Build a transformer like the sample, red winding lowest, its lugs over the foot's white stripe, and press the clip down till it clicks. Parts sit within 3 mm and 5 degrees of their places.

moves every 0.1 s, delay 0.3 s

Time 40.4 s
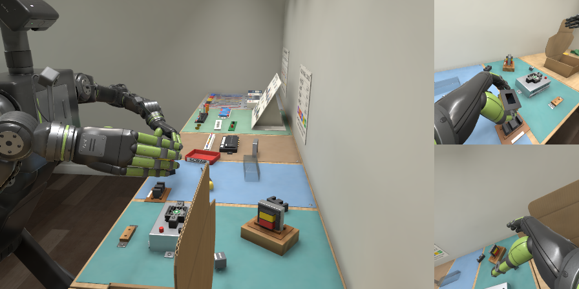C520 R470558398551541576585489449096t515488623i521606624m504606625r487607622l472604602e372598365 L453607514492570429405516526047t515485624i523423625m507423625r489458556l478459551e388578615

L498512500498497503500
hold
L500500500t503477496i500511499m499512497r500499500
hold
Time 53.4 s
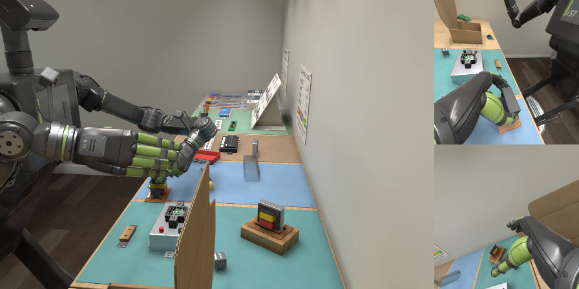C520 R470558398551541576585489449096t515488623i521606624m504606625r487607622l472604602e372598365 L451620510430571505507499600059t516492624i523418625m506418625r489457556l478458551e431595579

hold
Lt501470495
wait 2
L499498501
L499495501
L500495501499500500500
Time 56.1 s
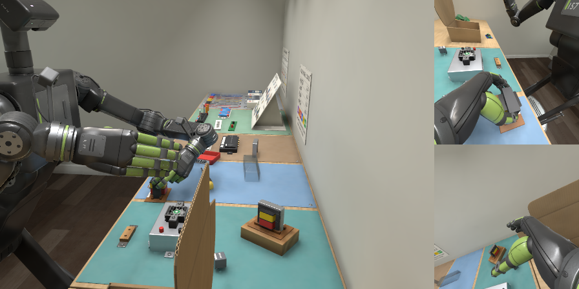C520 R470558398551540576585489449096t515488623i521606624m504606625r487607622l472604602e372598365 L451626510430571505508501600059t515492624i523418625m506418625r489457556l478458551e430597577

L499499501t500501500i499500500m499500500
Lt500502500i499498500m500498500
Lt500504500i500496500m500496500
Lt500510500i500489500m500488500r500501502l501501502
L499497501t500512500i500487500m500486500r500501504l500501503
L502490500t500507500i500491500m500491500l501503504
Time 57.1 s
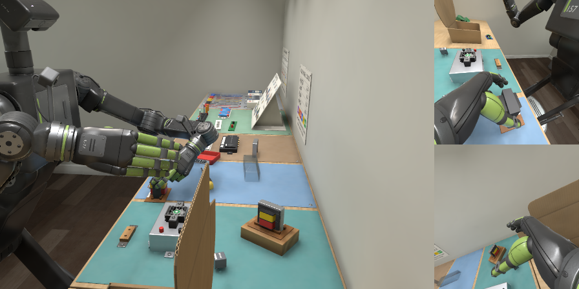C520 R470558398551541576585489449096t515488623i521606624m504606625r487607622l472604602e372598365 L452623509430571505508501600088t515506624i523402625m506402625r490459560l478461555e431596577

L529490538502474499500r500500502
L528495540503472499500l501500501
L526496538503471500500
L524496536502471500500e479488527
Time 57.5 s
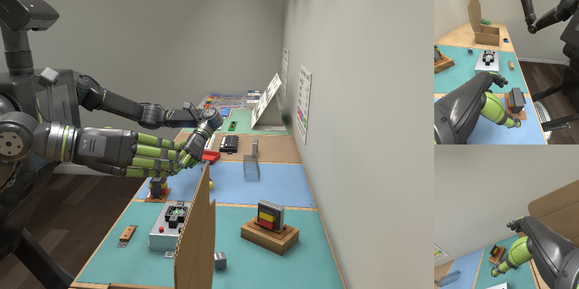C520 R470558398551540576585489449096t515488623i521606624m504606625r487607622l472604602e372598365 L462615518431571489483499599087t515504624i523402625m506402625r490460565l478461559e430592583

L523497535502471499500
L523497534503472499500
L522498533503472500500
L522498533503471499500
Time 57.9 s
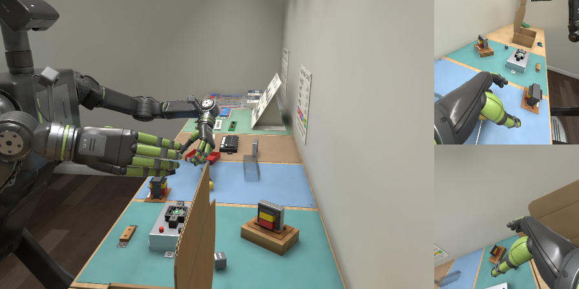C520 R470558398551541576585489449096t515488623i521606624m504606625r487607622l472604602e372598365 L476613536444573460438496578087t515504624i523402625m506402625r490459566l479461559e418586598

L520498532503471499500
L520498530503471499500
L520498530502471499500
L520498530502471499500
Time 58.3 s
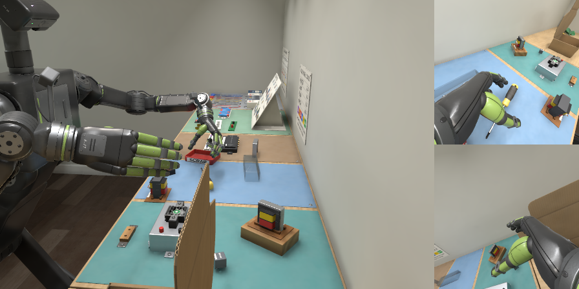C520 R470558398551541576585489449096t515488623i521606624m504606625r487607622l472604602e372598365 L486613548463574445413493549087t515504624i523402625m506402625r490459566l479461559e411583605

L520498529503472500500
L520498529503472500500
L520497529503471499500
L520498529503471499500
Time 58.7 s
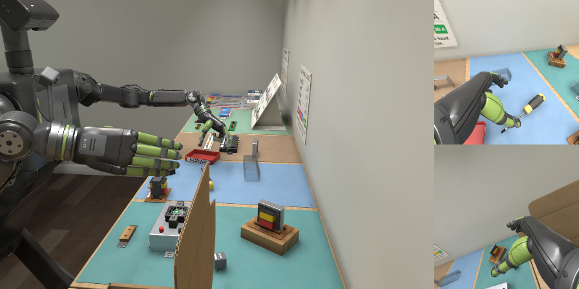C520 R470558398551541576585489449096t515488623i521606624m504606625r487607622l472604602e372598365 L496613561490577437401493507087t515504624i523402625m506402625r490459566l479461559e403577611

L521498528502471499500
L521499529502470499500
L522499529503470500500
L523499530503471500500e517508491
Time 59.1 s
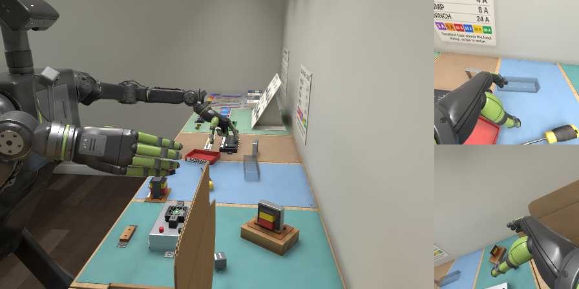C520 R470558398551541576585489449096t515488623i521606624m504606625r487607622l472604602e372598365 L507612574517579441407493464087t515504624i523402625m506402625r490459566l479461559e401573613

L525499531503471499500e521509488
L526500532503470499500
L526501532503470500500
L527502532502472500500
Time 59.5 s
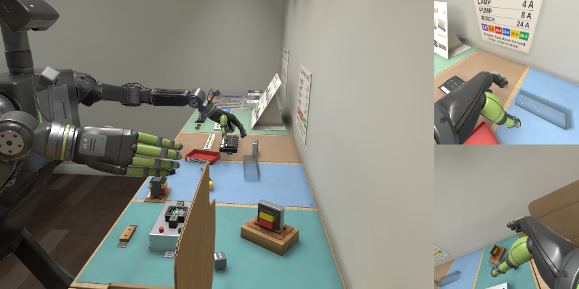C520 R470558398551541576585489449096t515488623i521606624m504606625r487607622l472604602e372598365 L518612588540581457431496428087t515504624i523402625m506402625r490459566l479461559e405575610

L526503530502475500500
L521506523502481500500
L515508515502488500500
L507506507
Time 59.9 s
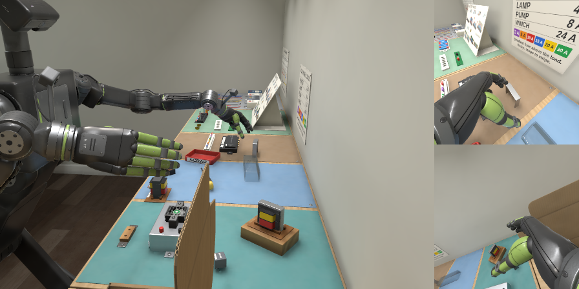C520 R470558398551541576585489448096t515488623i521606624m504606625r487607622l472604602e372598365 L532613605555582482470499405087t515504624i523402625m506402625r490459566l479461559e421581599

L501502501500498500500
L499500500
hold
hold
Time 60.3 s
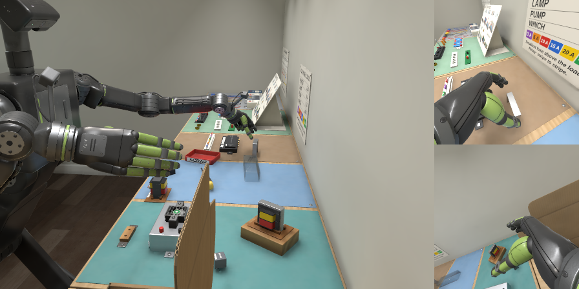C520 R470558398551541576585489448096t515488623i521606624m504606625r487607622l472604602e372598365 L537616609556582489480500402087t515504624i523402625m506402625r490459566l479461559e427582593

hold
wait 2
L498498499
hold
L499499499
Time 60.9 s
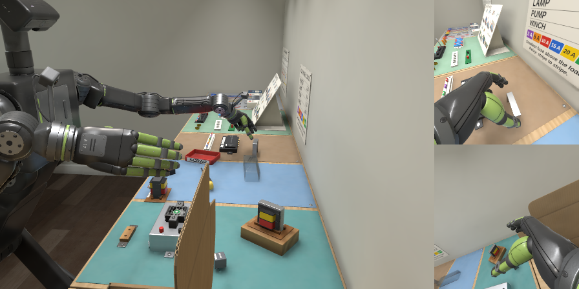C520 R470558398551541576585489449096t515488623i521606624m504606625r487607622l472604602e372598365 L537616609557582489481500402087t515504624i523402625m506402625r490459566l479461559e427582593

hold
hold
L501505501
L503512502
L505518503
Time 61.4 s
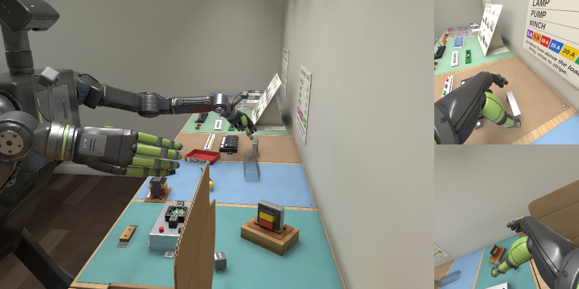C520 R470558398551541576585489449096t515488623i521606624m504606625r487607622l472604602e372598365 L537616608556582489481500402087t515504624i523402625m506402625r490459566l479461559e427582593

L506519503
L505519501500501499500
L504516500
L502511499500500500500
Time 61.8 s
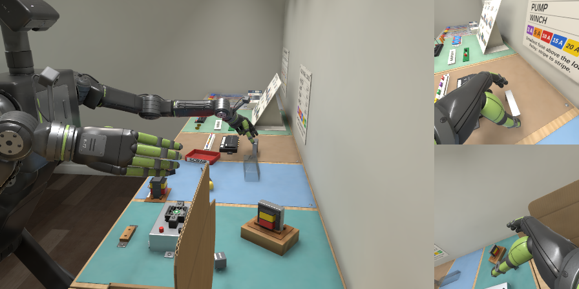C520 R470558398551541576585489449096t515488623i521606624m504606625r487607622l472604602e372598365 L539622609556582489481500402087t515504624i523402625m506402625r490459566l479461559e429583590

L501506499
L500502499
L499500500
hold
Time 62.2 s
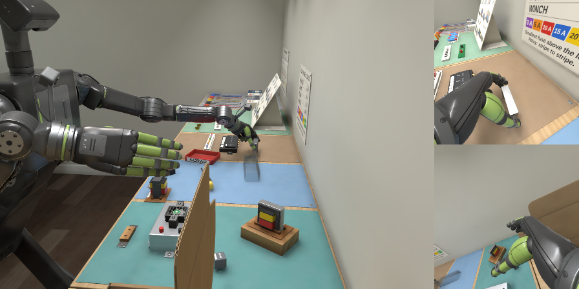C520 R470558398551541576585489449096t515488623i521606624m504606625r487607622l472604602e372598365 L541629609557582488480500402087t515504624i523402625m506402625r490459566l479461559e431586586

hold
Lt500495500i500505500m500505500
hold
Lt500496500i500504500m500505500
Lt500496500i500504500m500505500
Lt500496500i500505500m501505500
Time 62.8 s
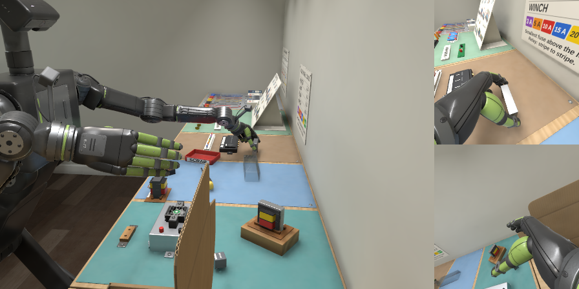C520 R470558398551541576585489449096t515488623i521606624m504606625r487607622l472604602e372598365 L541630609557582489480500402081t515501625i523405626m506405625r490459566l479461559e431586586

Lt500496500m501505500
Lt500496500i501504500m500505500
Lt500496500i501505500m500505500
Lt500501500m500499500
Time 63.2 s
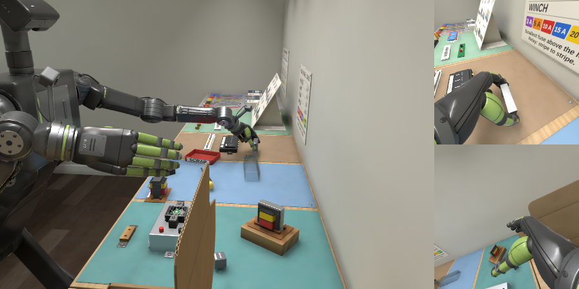C520 R470558398551541576585489449096t515488623i521606624m504606625r487607622l472604602e372598365 L541630609557582489480500402069t515496624i523412625m507412625r490459566l479461559e431586586

Lt500496500i500501500m500501500
Lt500487500i499503500m500505499r500500498l500500498
Lt501479499i499507500m500510499r500500497
L499494500t501478499i499510500m500511499l501500497
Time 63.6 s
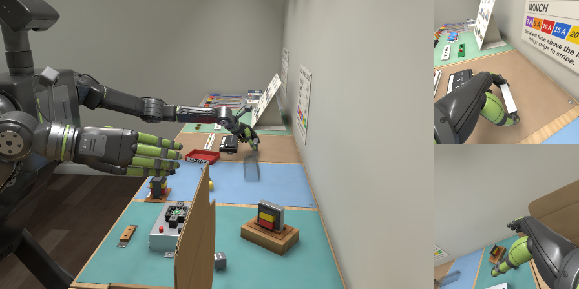C520 R470558398551541576585489449096t515488623i521606624m504606625r487607622l472604602e372598365 L541630609557582489480500402068t515497624i524414625m507413625r490459566l479461559e431586586

L499485500500501500500t501478498i499511499m500512498r500500497
L496474497500507500500r500500497l501499497
L491466492500515500500r500500497e483487526
L483464485499522500500r500500497l500500498e474487533
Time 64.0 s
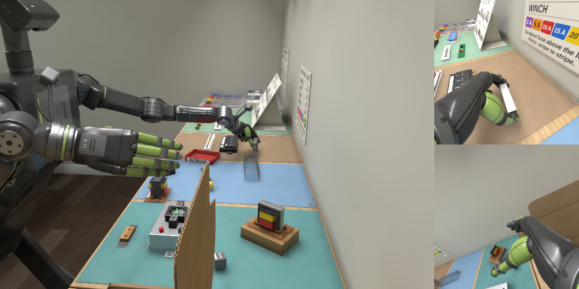C520 R470558398551541576585489449096t515488623i521606624m504606625r487607622l472604602e372598365 L541627609556582488480500402064t516494624i524415625m506414625r490460563l479461556e431585587

L476469476499526500500i499508500m500512498r500499497l500500498e468488533
L471476470500528500500e468490529
L470481467500530500500e470488525
L470486467499530501500t500479498i499506500m500513498r500499498l500499499
